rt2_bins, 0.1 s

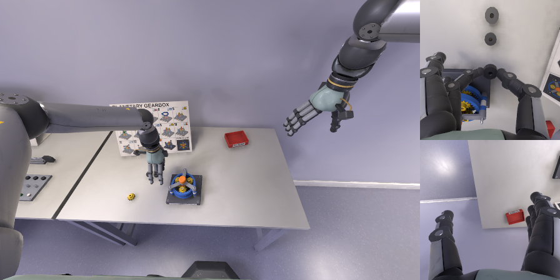R 528 -326 397, 0 0 -100, 0 100 0, 126, tips 0 -75 145, 23 74 147, 0 74 147, -23 74 147. L 562 253 87, 0 0 -100, 100 -7 0, 19, tips 0 20 145, 23 -78 145, 0 -17 146, -23 -78 145. Base. Camera 136 1 748, 68 2 -73, 2 -100 0

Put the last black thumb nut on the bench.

0 128 128 128 128 128 128 0 128 128 128 128 128 128 128 128 128 128 128 128 128 129 114 128 128 126 245 128 128 128 128 128 128 128 128 128 128 128 128 128 128 128
